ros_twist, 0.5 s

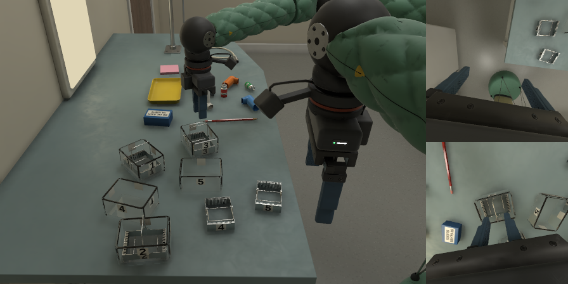R 876 -186 124, -1 0 -100, -48 87 0, 30. L 640 277 279, 0 0 -100, 0 -100 0, 110. Camera 744 686 615, 9 -82 -56, -99 -11 0

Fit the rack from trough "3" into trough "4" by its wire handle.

right_twist: {linear: {x: 0.002, y: 0.000, z: -0.006}, angular: {x: 0.00, y: 0.00, z: 0.00}}
right_gripper: {position: 0.030}
left_twist: {linear: {x: -0.001, y: 0.000, z: 0.002}, angular: {x: 0.00, y: 0.00, z: 0.00}}
left_gripper: {position: 0.110}
